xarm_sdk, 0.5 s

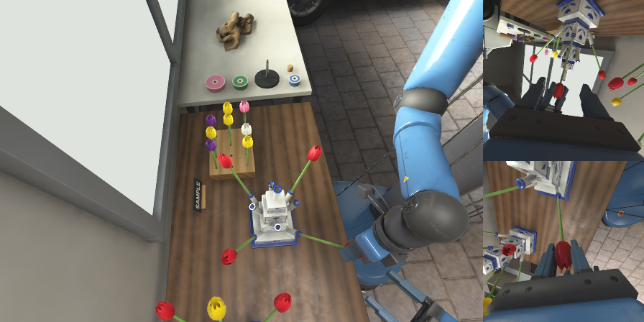R 440 112 1034, 24 -1 -97, -96 -14 -23, 30. L 406 204 994, 35 -92 -15, 93 36 -4, 67. Base. Camera 665 121 1618, -11 -48 -87, -94 33 -7
right.set_servo_cartesian([439.6, 112.0, 1033.6, -166.6, -2.4, -82.5])
right.set_gripper_position(268)
left.set_servo_cartesian([406.4, 204.1, 993.9, -165.8, 81.1, 125.2])
left.set_gripper_position(610)
base.move(0.0, 0.0, 0.0)

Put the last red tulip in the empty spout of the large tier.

right.set_servo_cartesian([451.4, 91.0, 993.4, -166.2, -2.7, -82.9])
right.set_gripper_position(253)
left.set_servo_cartesian([406.3, 203.9, 993.9, -165.8, 81.1, 125.1])
base.move(0.1, 0.1, 0.0)
